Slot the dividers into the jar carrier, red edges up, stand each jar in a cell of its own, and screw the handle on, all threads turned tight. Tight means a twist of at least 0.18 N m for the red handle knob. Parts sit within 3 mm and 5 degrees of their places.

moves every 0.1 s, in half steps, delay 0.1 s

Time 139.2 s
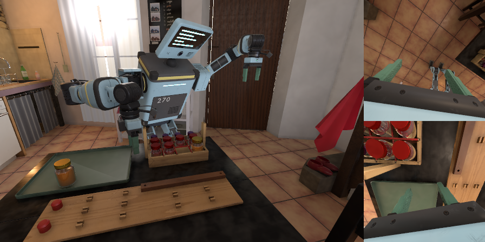C520 R450578390500600500545500411064e385530426 L606527504500600500417500445110e597483580

R376504469498526501500
R376504469498526501500
R375504470500526500500
R376502469500526500500
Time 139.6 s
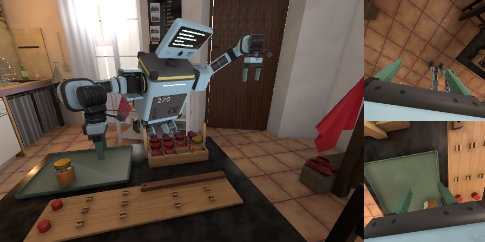C520 R423579383501600500526500404064e370530436 L606527504500600500417500445110e597483580

R376504469501528502500
R391504473501524502500
R416502480498518501500
R448502488498510501500
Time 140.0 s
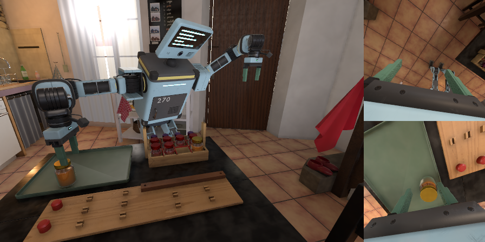C520 R398580376501600500508500400064e362530443 L606527504500600500417500445110e597483580

R475500495
R494500499
hold
R502500499500502500500
hold
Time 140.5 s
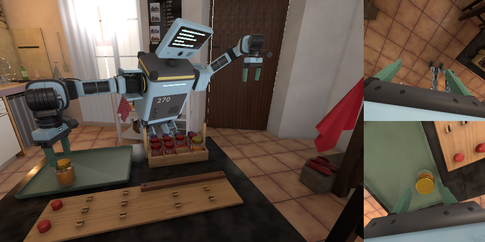C520 R394580375500600500505500400064e361530445 L606527504500600500417500445110e597483580

R500500500
R500504500
R500514500
R501522497
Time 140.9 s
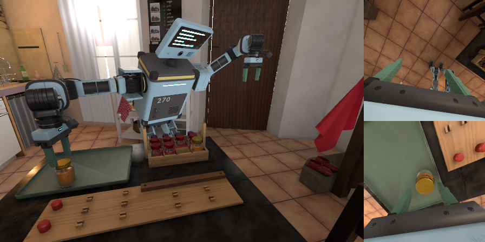C520 R394580375500600500504500400064e361530445 L606527504500600500417500445110e597483580

R501526497
R501522497500498500460
R499510498500498500460
R500502500500500500460
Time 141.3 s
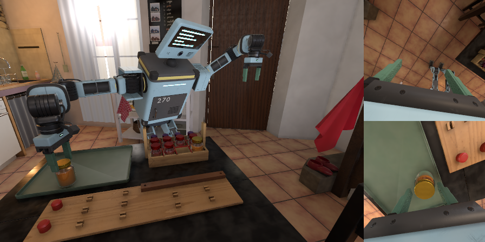C520 R394585375500600500504500400060e361530444 L606527504500600500417500445110e597483580

R500500500500502500460
R500500500500500500490
R500500500500500500490
R503492501500500500490
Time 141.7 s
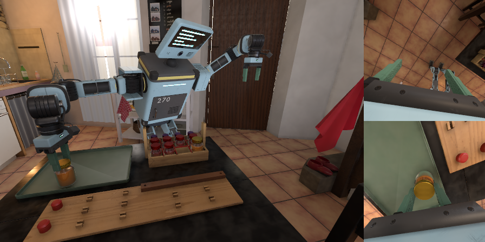C520 R394585374500600500504500400047e361530444 L606527504500600500417500445110e597483580

R511472502500498500500
R535456508500492500500
R574456519500482500500
R606464526500474500500e522492475
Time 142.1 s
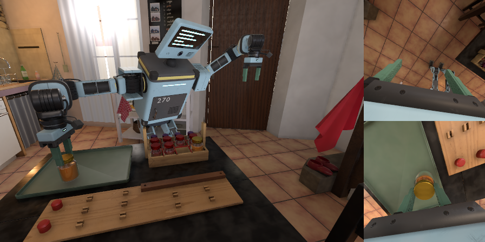C520 R399580376500600500509500400047e362530444 L606526503500600501417500445110e597483580

R617470528500472500500e532490468
R621468531500470500500e540490463
R621470531500470500500
R621468531500472500500
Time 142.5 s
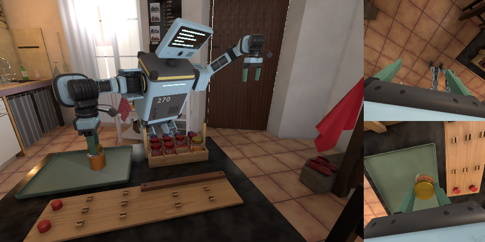C520 R424573383499600500530500405047e369528437 L606527503500600501417500445110e597483580

R619470532502472499500
R617468531502470499500
R619468535500468500500
R619468539499468498500
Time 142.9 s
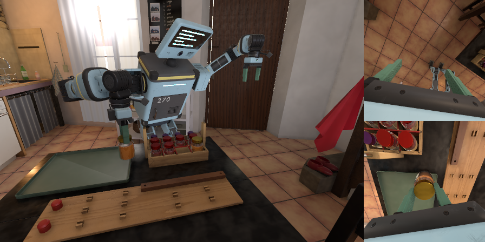C520 R450567390499600500551501414047e382527428 L606527503500600501417500445110e597483580

R617468546499470498500e582480467
R610470550500474500500e579480474
R606470555502474499500e584480478
R607470560502470499500
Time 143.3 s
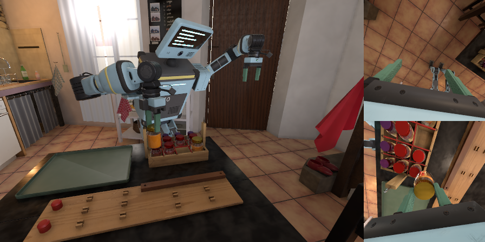C520 R475560401500600500568500427047e400524421 L606527503500600501417500445110e597483580

R603474560500468500500e587468488
R595490556499470498500e581470495
R574522544499480498500e559494498
R548548530500490500500
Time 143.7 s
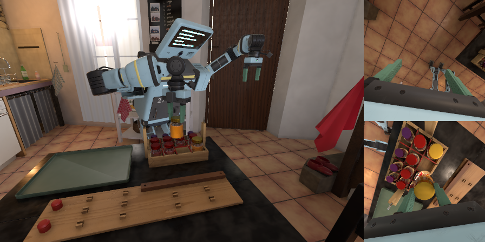C520 R496557414500600500583500444047e419518418 L606526504500600500417500445110e597483580

R522556514
R507544503
R500522500
hold
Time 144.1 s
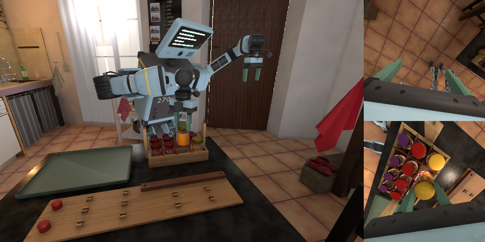C520 R501568416500600500584500446047e425523418 L606527503500600501417500445110e597483580

hold
R498512501
R500530500
R499548498
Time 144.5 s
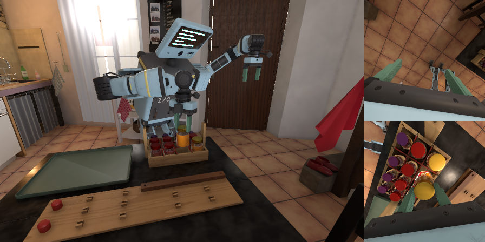C520 R501570417500600500584500446047e425524418 L606527504500600500417500445110e597483580

R500556500
R498552501
R498542501
R498530501
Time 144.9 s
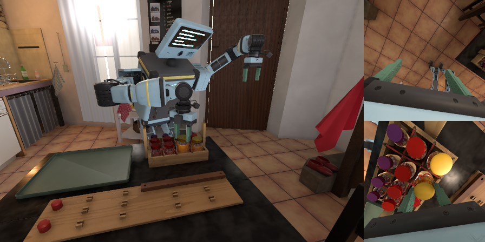C520 R501582416500600500584500446047e424529418 L606527503500600500417500445110e597483580

R500520500
hold
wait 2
R500498500
hold
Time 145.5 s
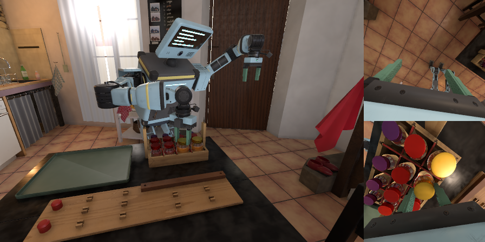C520 R501584416500600500584500446047e424531418 L606527504500600500417500445110e597483580

hold
hold
R500500500500500500510
R500500500500500500508
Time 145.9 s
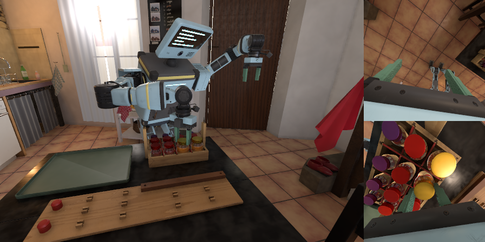C520 R501584416500600500584500446048e424531418 L606527504500600500417500445110e597483580

hold
R502484499
R505462494500502500500
R529462472500530500500
